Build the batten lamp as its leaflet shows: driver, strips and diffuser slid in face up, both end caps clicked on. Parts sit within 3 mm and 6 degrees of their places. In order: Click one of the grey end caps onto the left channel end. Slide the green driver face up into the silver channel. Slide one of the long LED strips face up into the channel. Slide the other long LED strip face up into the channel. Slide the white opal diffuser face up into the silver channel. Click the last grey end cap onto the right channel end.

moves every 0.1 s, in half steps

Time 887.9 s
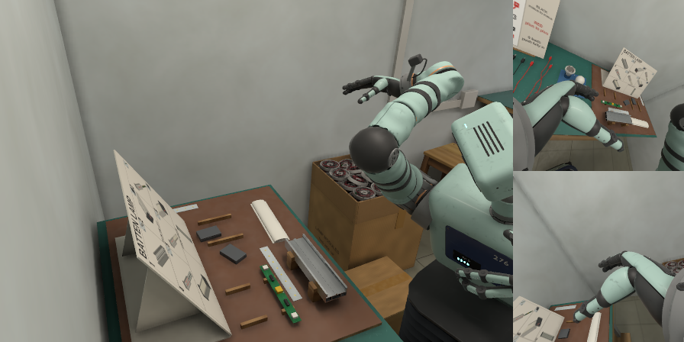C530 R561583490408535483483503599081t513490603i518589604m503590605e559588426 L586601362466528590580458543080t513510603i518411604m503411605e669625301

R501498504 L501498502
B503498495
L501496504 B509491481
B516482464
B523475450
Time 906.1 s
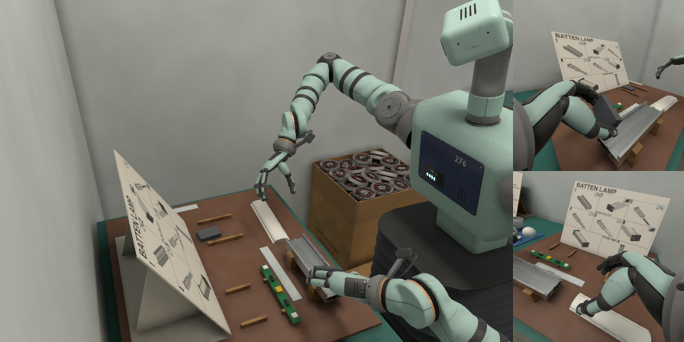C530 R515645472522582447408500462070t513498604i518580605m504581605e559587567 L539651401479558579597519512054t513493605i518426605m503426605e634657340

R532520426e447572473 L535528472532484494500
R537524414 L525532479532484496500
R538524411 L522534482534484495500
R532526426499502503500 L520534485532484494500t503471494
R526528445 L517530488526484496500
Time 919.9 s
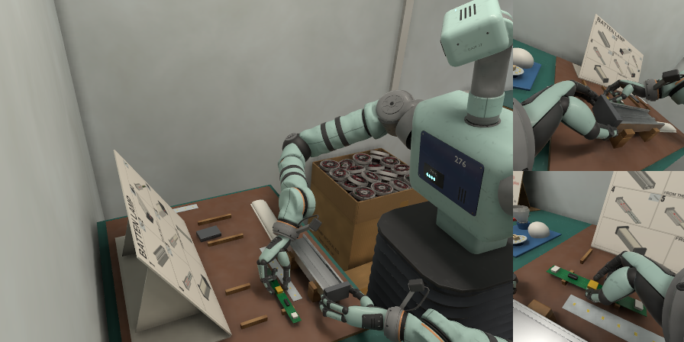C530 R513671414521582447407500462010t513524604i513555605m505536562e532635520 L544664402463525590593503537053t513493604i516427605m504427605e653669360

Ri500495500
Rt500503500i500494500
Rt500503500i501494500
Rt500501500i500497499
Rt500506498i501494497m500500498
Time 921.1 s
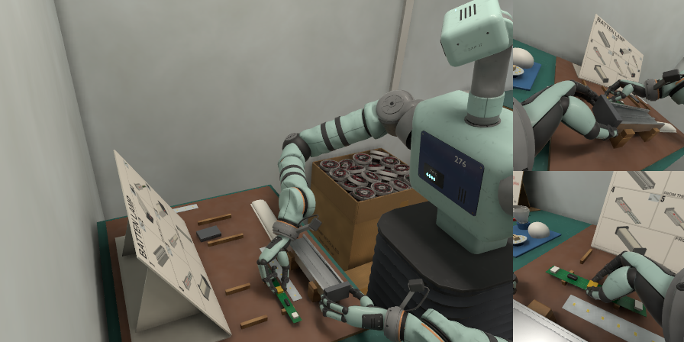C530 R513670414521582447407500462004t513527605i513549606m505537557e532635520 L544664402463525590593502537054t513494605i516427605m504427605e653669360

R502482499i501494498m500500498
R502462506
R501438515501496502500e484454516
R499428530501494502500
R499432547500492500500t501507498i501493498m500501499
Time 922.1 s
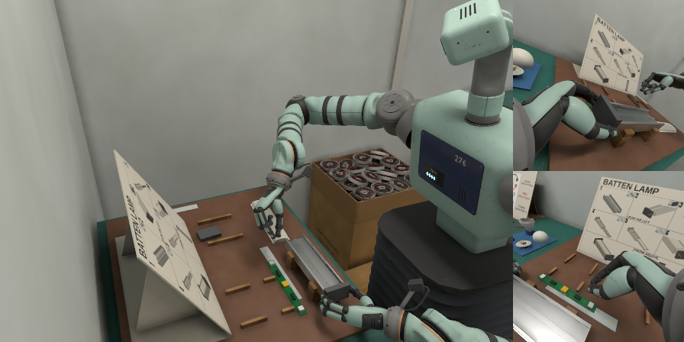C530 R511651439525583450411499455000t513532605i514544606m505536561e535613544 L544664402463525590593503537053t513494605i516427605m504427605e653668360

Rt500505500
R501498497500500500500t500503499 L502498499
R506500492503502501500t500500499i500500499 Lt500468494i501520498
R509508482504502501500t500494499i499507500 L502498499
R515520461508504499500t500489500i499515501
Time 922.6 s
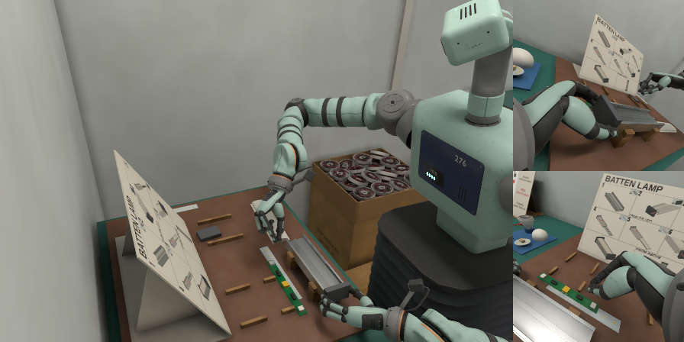C530 R512653435524584452410501456000t513530604i514544606m505537562e534615542 L544664402463525590593502537054t513494605i517427605m504427605e653668360

R520532439513508500500t500489500i499515500
R522536434513508502500
R522534438513508502500
R516530459509506501500
R508526480504502501500
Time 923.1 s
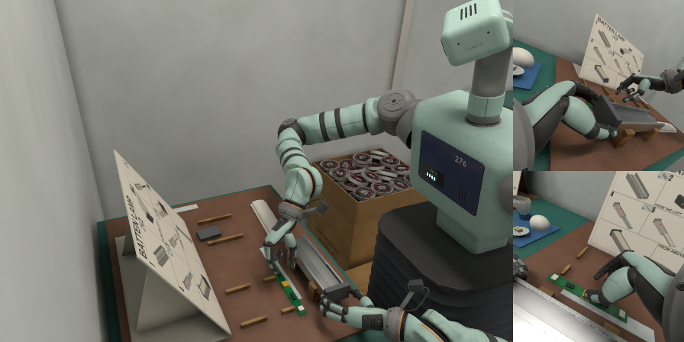C530 R516663421521589460408505462014t513521604i513558605m505537562e528624523 L544664402463525590593502537054t513494605i517427605m504427605e653668360

R504516494
R504504501
R503498501
hold
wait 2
R501506502
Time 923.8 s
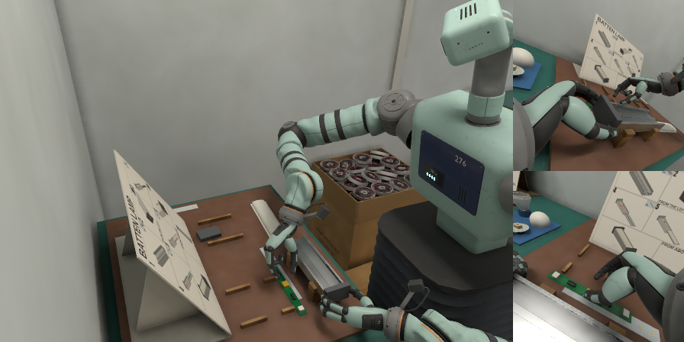C530 R516665420521589460408505462014t513521604i513558605m505537562e528626522 L544664402463525590593502537054t513494605i517427605m504427605e653668360

R501516502
R501524502
R501530502
R503524501
R503516501
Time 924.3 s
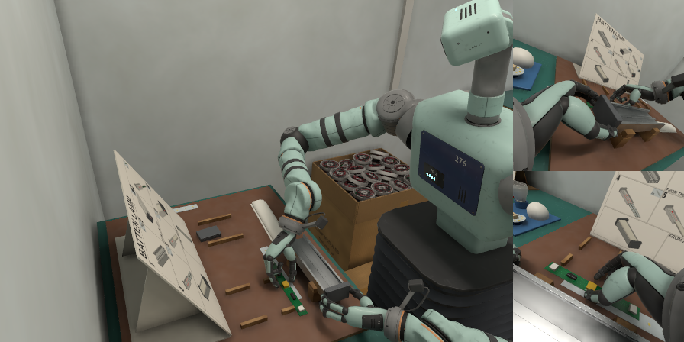C530 R516672421522589460408505462014t513521604i513558605m505537562e530630522 L544664402463525590593502537054t513494605i517427605m504427605e653668360

hold
hold
R504498499499500503500t500503500i500497500
R504498499497500505500t500505500i500495500
hold
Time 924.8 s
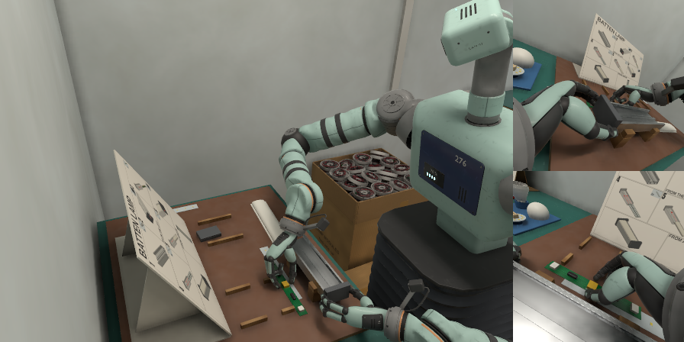C530 R517673421520589459408503462010t513523604i513555605m505537562e531631522 L544664402463525590593502537054t513494605i517427605m504427605e653668360

Rt500505500i500495500 Lt501468494i499521498
Rt499504500i500495500
Rt499504500i500495500
Rt499505500i500494500
Rt499504499i500496499
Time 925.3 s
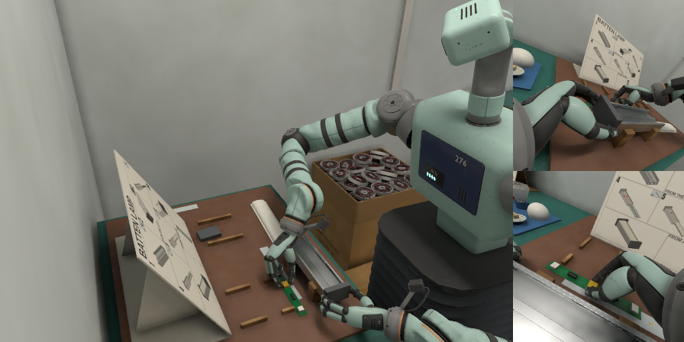C530 R517673421520589459408503462005t514526605i513550606m505537562e531631522 L544664402463525590593502537054t513494605i517427605m504427605e653668360

Rt500510497i502491496m500500498
Rt501516494i503485493m500500497
R501498502t501517494
R501488502t501517494i503484494m500500497
R503474501t500514495i502487495m500500497
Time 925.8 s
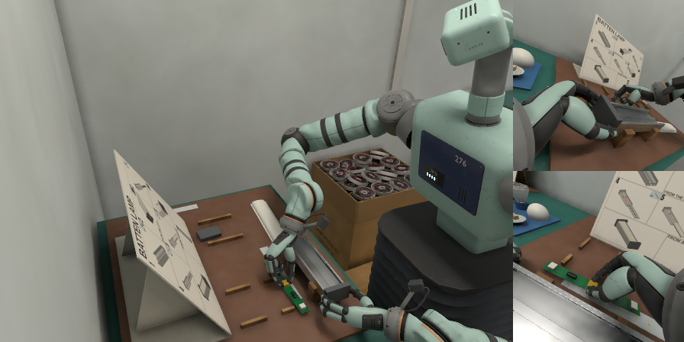C530 R517671421520589459408503462003t514528604i516549605m505537559e531631523 L544664402463525590593502537054t513494605i517427605m504427605e653668360

R501452504t500509497i500491497
R501432508501498502500t500508498i498492497m500500497e483452506
R498426520503494501500t501507498i499493498
R495430535502492499500t502509498i501492498m500500498
R493446555500492500500t502511497i502490497m500500498
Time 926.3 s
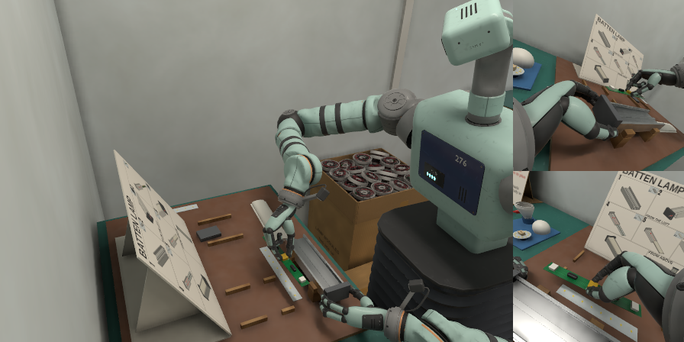C530 R516654427520590460409502458003t513527605i513549606m505537555e528619527 L544664402463525590593502537054t513494605i517427605m504427605e653668360

R492462572500492500500t502512496i502488495
R489480582502492499500t502513496i502486495m500501498
R488490584502494499500t502515495i502485494
R489494586502494499500t502517494i503484494
R490496585502494499500
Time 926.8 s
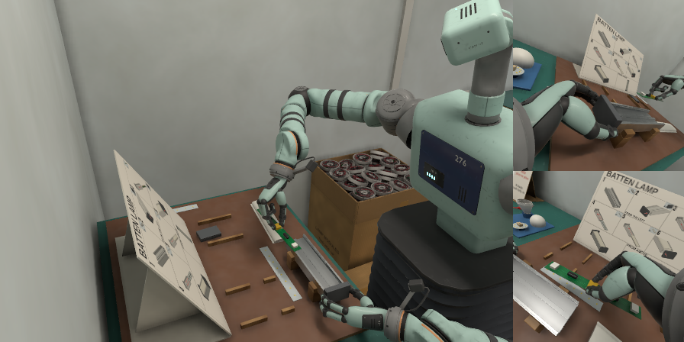C530 R512651450523590463412502452003t514528604i514549606m505538553e537607548 L544664402463525590593502537054t513494605i517427605m504427605e653668359

R488496584500494500500
R488498584500494500500i502484493
R489508582503494501500
R491520575503494501500
R492536559502492499500
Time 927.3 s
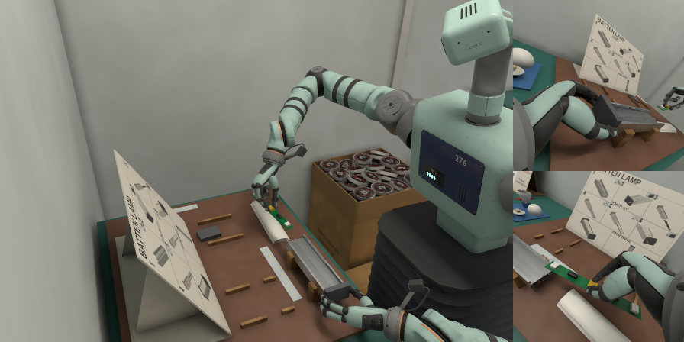C530 R509654472524590465415502447003t514528604i513549605m505538553e550596562 L544664402463525590593502537054t513494605i517427605m504427605e653668359

R497548541502492499500
R501544516503494501500
R507530496
R511516484t501514495i502487495
R512506479t501509497i502491497
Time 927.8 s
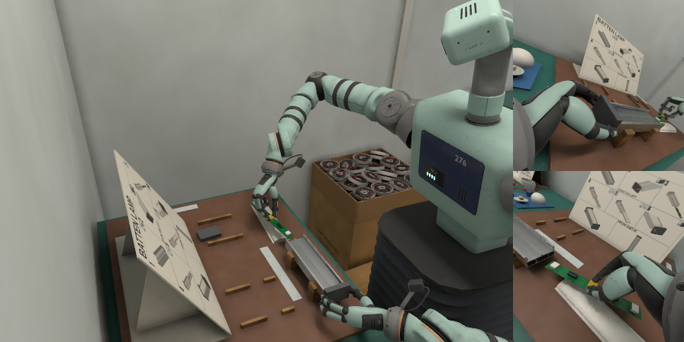C530 R510664473525591467417503444003t514528604i513549605m505538553e551600563 L544664402463525590593502537054t513494605i517427605m504427605e653668359

R508498485t500507498i501493498
hold
hold
hold
hold
hold
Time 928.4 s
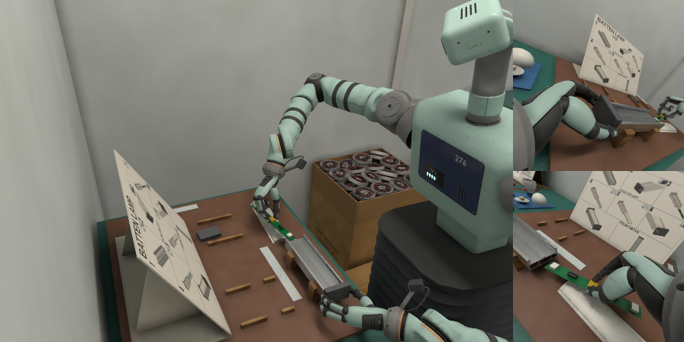C530 R510664472525591467417503444004t514527604i513549606m505538553e550601562 L544664402463525590593502537054t513494605i517427605m504427605e653668359

R504498499
R504500499500498500500
hold
hold
R502496499
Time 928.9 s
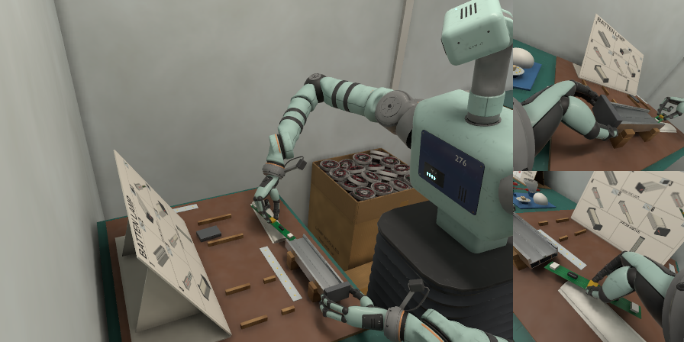C530 R511664472526591467417503444004t514527604i513549606m505538553e550601562 L544664402463525590593502537054t513494605i517427605m504427605e653668359

R502496499498502501500
R506496498496504506500
R511496494492506509500
R511496490494504506500
R507496489
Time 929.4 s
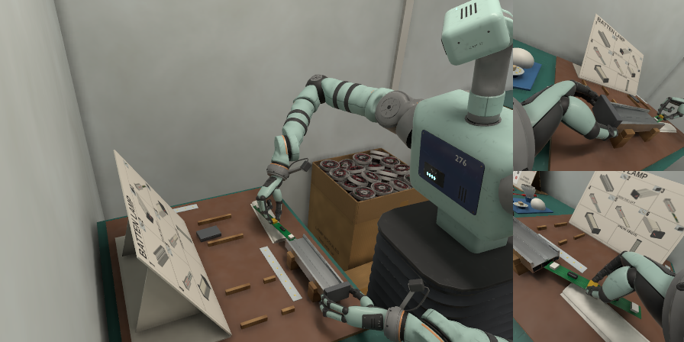C530 R512664470520590462416496446004t514527604i513549606m505538553e552603563 L544664402463525590593502537054t513494605i517427605m504427605e653668359

R501498491
R500498494
R505500496498504501500
R509502497496506501500
R508500497496504501500
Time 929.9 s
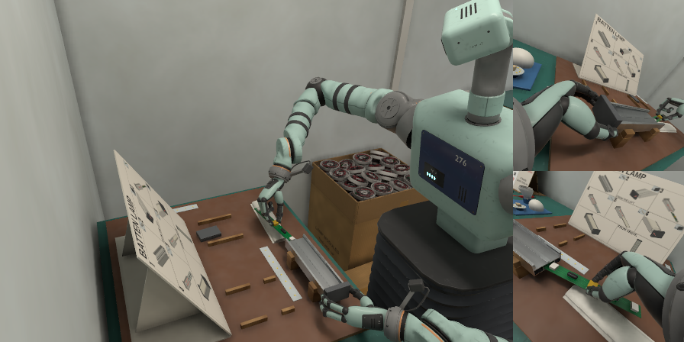C530 R512664469519590460414495449004t513527604i513549606m505538553e552605563 L544664402463525590593502537054t513494605i517427605m504427605e653668359

hold
hold
R509500501500510500500
R518504503499520498500
R523502499499522498500
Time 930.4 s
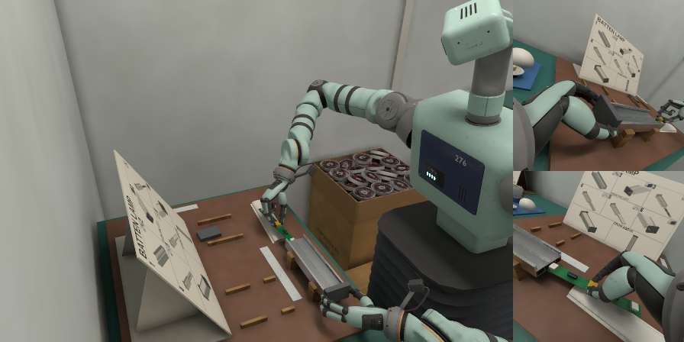C530 R515665469516589458410496458004t513527604i513549606m505538553e553607564 L544664402463525590593502537054t513494605i517427605m504427605e653668359

R525500494497522499500
R521498487498514501500e499520496
R513496481e489512491
R510496478e490522489
R513496477e489524487
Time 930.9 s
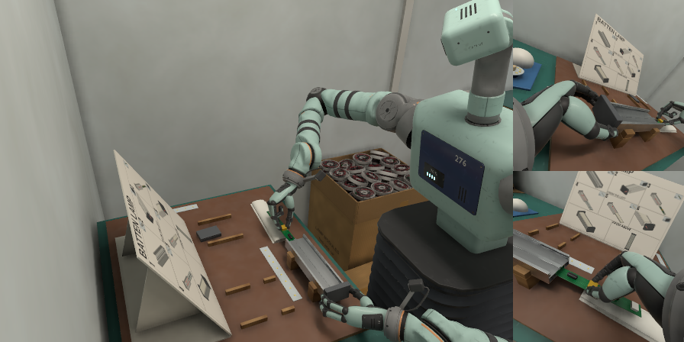C530 R519665464512589456406495465004t513527604i513549606m505538553e553613563 L544664402463525590593502537054t513494605i517428605m504427605e653668359

R515496470
R517496463
R516496461
R516498465
R513496475
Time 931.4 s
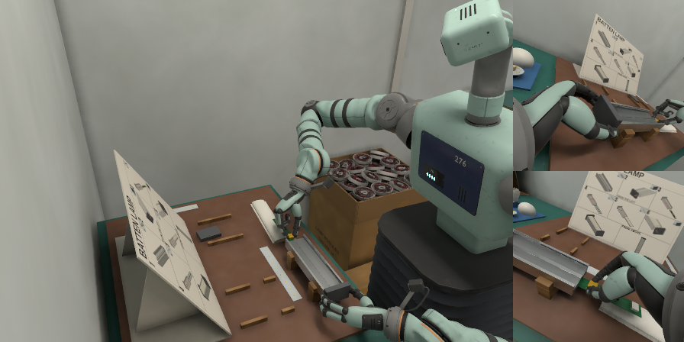C530 R522665455512589456406495465004t513527604i513549606m505538553e549622557 L544664402463525590593502537054t513494605i517428605m504427605e653668360

R509496484
R506498492
hold
hold
Rt502507498m500500501
Rt501503500i500499500
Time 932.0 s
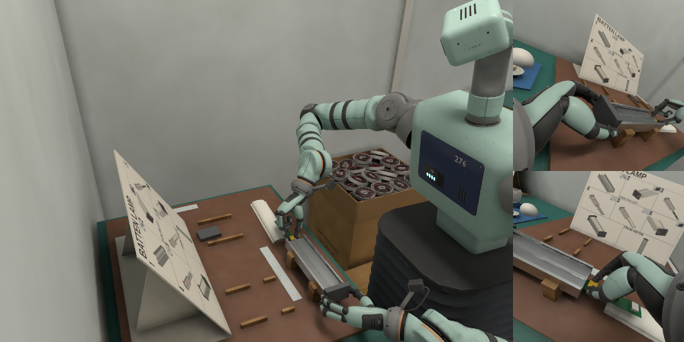C530 R523665453512589456406495465004t513527604i513549606m505538553e548624555 L544664402463525590593502537054t513494605i517428605m504427605e653668359

Rt500491502i499514502m500499502
Rt499476502i498527501m500500504
Rt499470500i499531499m500499504
Rt499470497i500521498m500499507
Ri502516496
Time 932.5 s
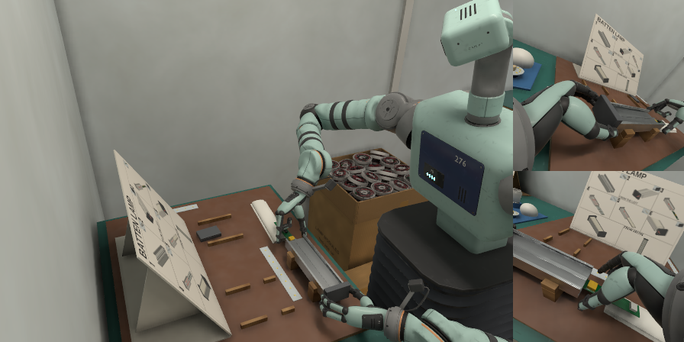C530 R523665453512589456406495465046t513500606i512580606m505537558e548624555 L544664402463525590593502537054t513494605i517428605m504427605e653668359

hold
Ri501506498
hold
hold
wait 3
R499488509t500506501i499495501
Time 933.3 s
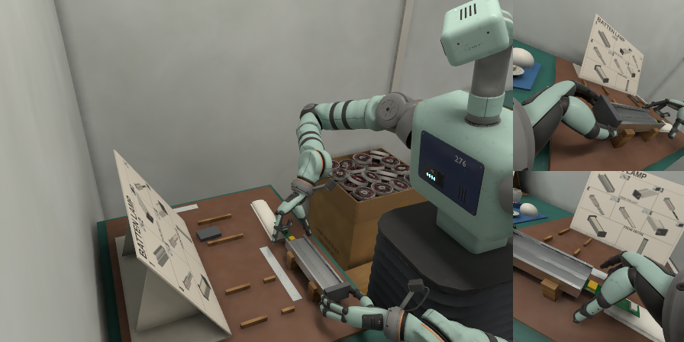C530 R523665453512589456406495465061t512489603i513589604m505536562e548624555 L544664402463525590593502537054t513494605i517428605m504427605e653668359

R496482518497500499500t501508502i500491502
R497484524493504498500t500518503i500481503m500500499
R501490529488508496500t500504501i500494501m500500501
R503496541481514494500t500511501i500489501m500500499
R505498553474516492500t500495499i500507499m500500501
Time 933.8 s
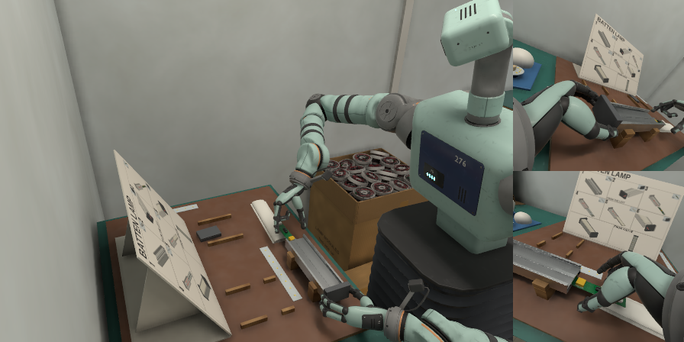C530 R522662461512584447404496472041t513502606i513575606m505536562e554617563 L544664402463525590593502537054t513494605i517428605m504427605e653668359

R507498559472518490500
R507498559472520492500
R506498557472518492500
R508500554472516492500
R507506540477514493500
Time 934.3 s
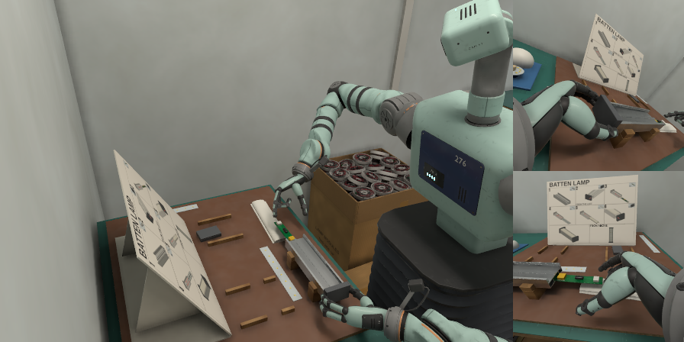C530 R524662476508566425401498488049t513497605i513581605m505536563e574611575 L544664402463525590593502537054t513494605i517428605m504427605e653668359

R504514524480512496500
R502520512482508497500
R501522504485506499500
R506516492487506500500
R509506482492504501500
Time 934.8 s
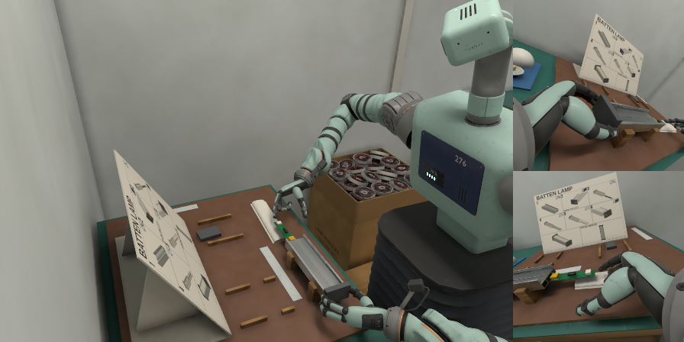C530 R524667478503553415400500496049t513497605i513581605m505536563e585624575 L544664402463525590593502537054t513494605i517427605m504427605e653668359

R511502475492502501500
R514500472489504499500
R516498467483506499500
R519500462479506501500
R518500460477506501500
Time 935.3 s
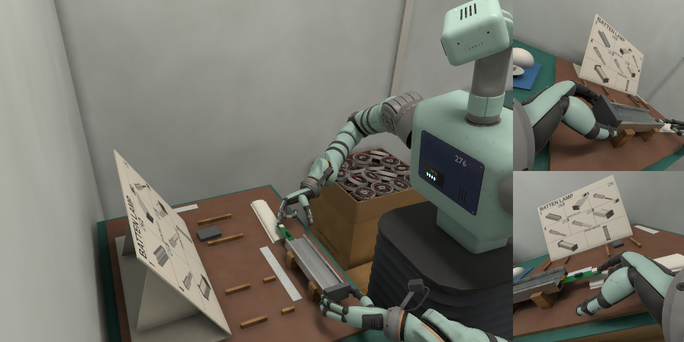C530 R527667470499541409400499501050t513497605i513584605m505536563e592639570 L544664402463525590593502537054t513494605i517427605m504427605e653668359

R520500458475508502500i500497501 Lt502467493i499520497
R520502458475508502500
R518502458477508501500i499498500
R518500460478506499500
R518500465481506500500
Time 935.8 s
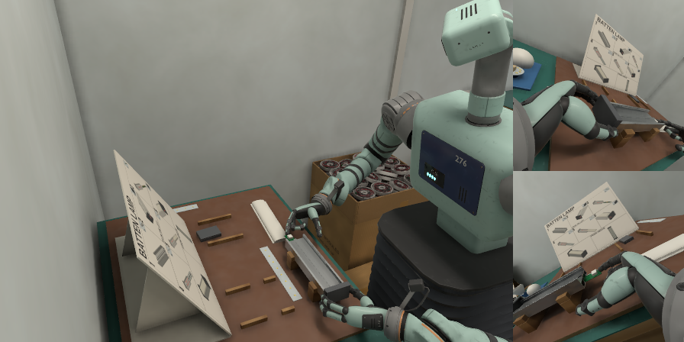C530 R532667458492519402400499508049t513497605i513581605m505536563e605657555 L544664402463525590593503537053t513494605i516427605m504427605e653668359

R515500470487504500500
R513498475
R510496480
R509494482e495506491
R505496490i500501500
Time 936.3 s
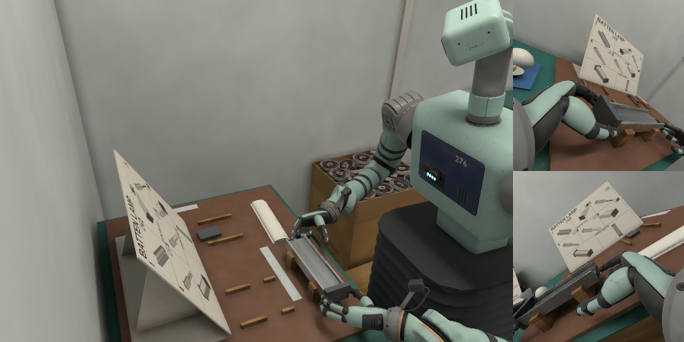C530 R535667451490514401401500510049t513497605i512581605m505536563e609663548 L544664402463525590593503537053t513494605i516427605m504427605e653668359

hold
hold
R502494499
hold
R503494497
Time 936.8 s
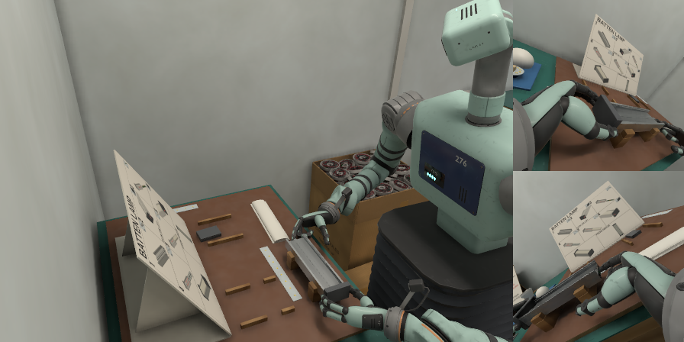C530 R535667451490514401401500510049t513497605i512582605m505536563e609663548 L544664402463525590593503537053t513494605i516427605m504427605e653668359

R505496496
R504498494
R506498492
R506496492i501500500
R504496494i501499500
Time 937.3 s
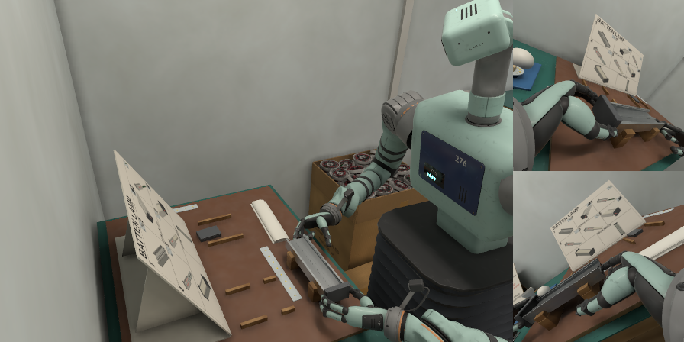C530 R536667449490514401401500510050t513497605i512583605m505536563e610664546 L544664402463525590593503537053t513494605i516427605m504427605e653668359

hold
R501498497
Lt501467494
R502496499i500498501
R503496501
R497496509
R492496521
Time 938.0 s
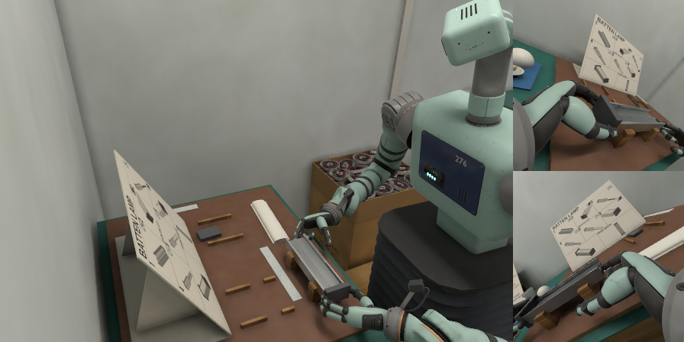C530 R535666450490514401401500510049t513497605i513581606m505536563e609663547 L544664402463525590593502537053t513494605i516427605m504427605e653668359

R487496532503498501500
R483496537503494501500
R478494530507490502500i500501500
R476490523511484503500
R472486522513478502500
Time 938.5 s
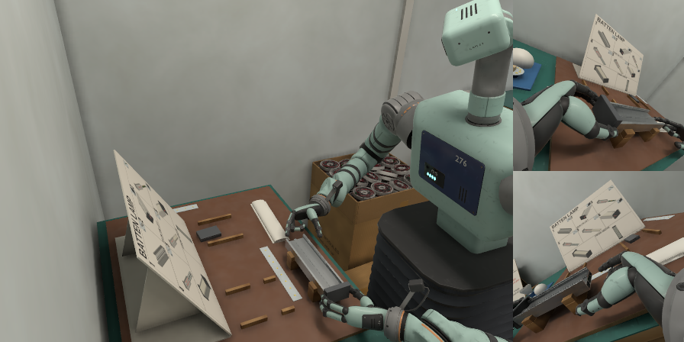C530 R530666458498519402400498502049t513497605i513581606m505536563e598654559 L544664402463525590593503537053t513494605i516427605m504427605e653668359

R468484523516474503500
R464484525518472503500
R464484525518472503500
R466484524518472504500
R466484524520472504500
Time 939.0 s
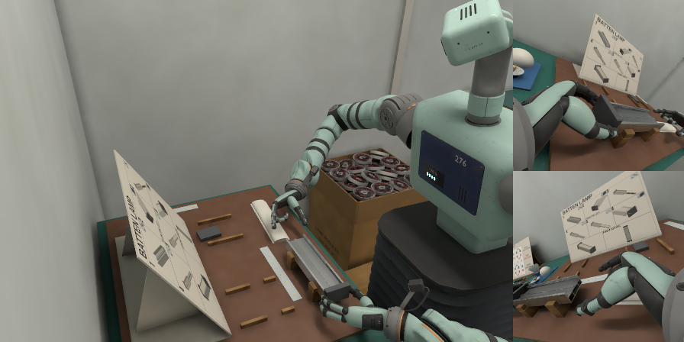C530 R521663465522535409403497475049t513497605i513581606m505536563e570626569 L544664402463525590593502537054t513494605i516428605m504427605e653668359

R465486522518474503500
R469486521516478503500
R478488518513484502500
R489492510509490501500
R497494503504494501500 Lt500467493i501520497
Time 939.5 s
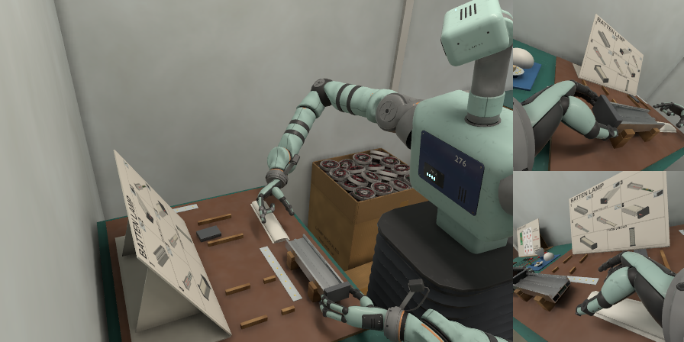C530 R514661470537547420409500458049t513497605i513581606m505536563e556606567 L544664402463525590593502537054t513494605i516428605m504427605e653668359

R501496502
hold
hold
R494498502500504500500t500500499i500499499
R485498505504510499500t500504496i500493492
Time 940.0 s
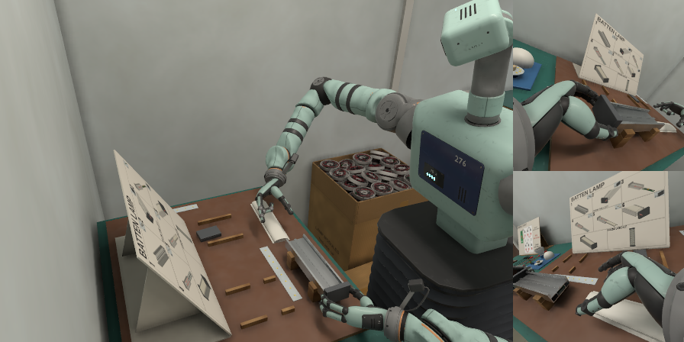C530 R513661470537547420409500458049t513497605i513581606m505536563e556605566 L544664402463525590593502537053t513494605i517427605m504427605e653668359

R470500510508520497500t500509490i500489487
R456500513509528497500t500511487i500490487
R448500515511532496500t500510489i501491492
R444498516513534496500t501510494i501492497
R442498517513534496500i500497499
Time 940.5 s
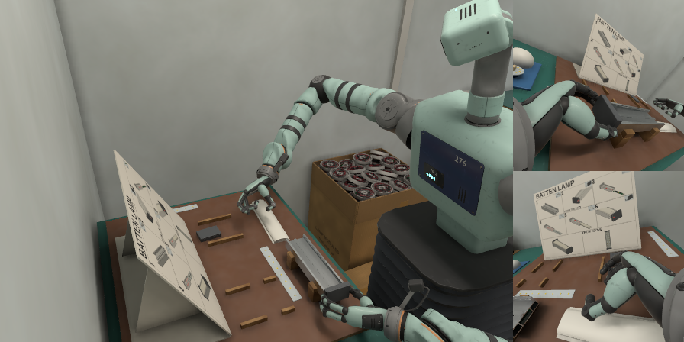C530 R500662474518554418402507483026t513512591i513565592m505536563e554603565 L544664402463525590593502537053t513494605i517427605m504427605e653668359

R442500517513536496500t500504499i500497500
R442500517513536496500i500498499
R442498517513536496500t500507498i501491497m500500498e475488481
R442498517513534496500t500501500i500499500m500501500e474494479
R444500515513534496500t501505499i501494499m500500499e474500479
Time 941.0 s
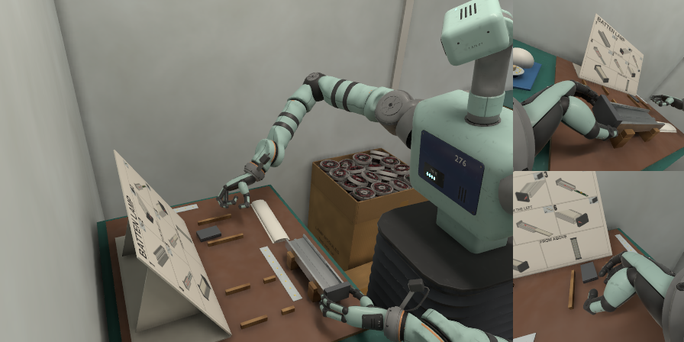C530 R482662479494563423402512517016t513519590i514558590m505536562e549600561 L544664402463525590593502537053t513494605i517427605m504427605e653668359

R444500515513536496500t500498501i499504502m500500501
R442498515514536497500
R442498515516536497500
R442500515515536495500
R441500513513534496500t500499500
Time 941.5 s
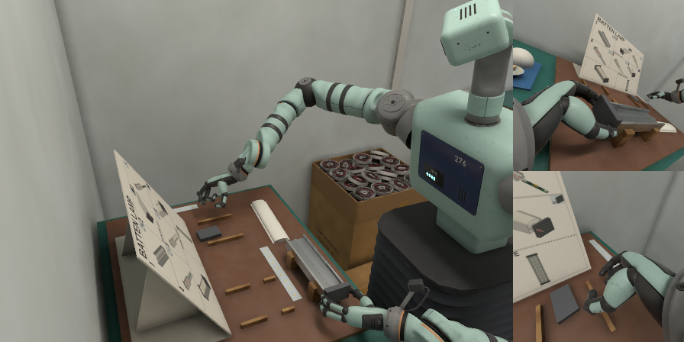C530 R465664485474573437414512549019t513518591i514562592m505536562e541603554 L544664402463525590593502537053t513494605i517427605m504427605e653668359

R443500513513534496500
R441498513513536496500
R441498513513536496500
R441500513514536497500
R439500514514534497500e462512430
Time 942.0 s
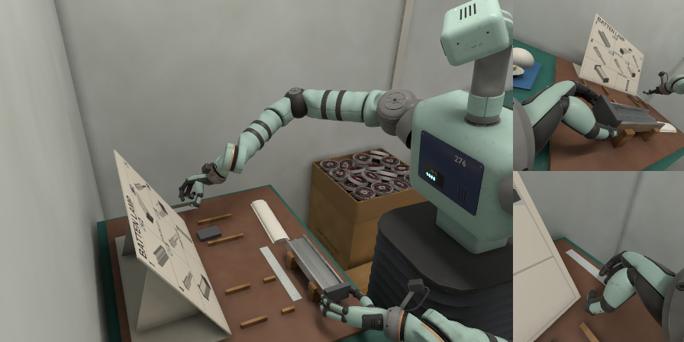C530 R448665489460581457435508576020t513517591i514562592m505536562e531607541 L544664402463525590593502537053t513494605i517427605m504427605e653668360

R439500514513534496500
R442498511513534496500
R453500509512530498500
R465502508510524499500 Lt502467493m501512497
R478510505506514500500
